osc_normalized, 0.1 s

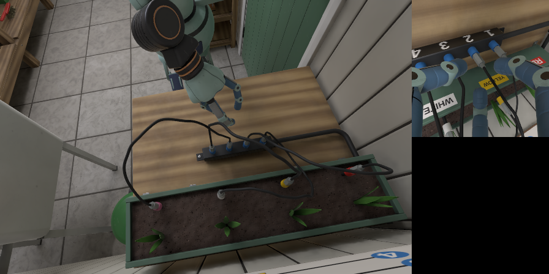R 511 27 916, 37 43 -82, 51 65 57, 35, tips 0 -25 146, 23 12 146, -22 13 147. Base. Camera 747 -68 1353, -40 4 -92, 28 96 -8

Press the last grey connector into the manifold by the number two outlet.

[-0.097, -0.012, 0.065, 0.001, 0.005, -0.086, 0.51, 0.000, 0.000, 0.000, 0.000, 0.000, 0.000, 0.000, 0.000, 0.000, 0.000, 0.000, 0.000]
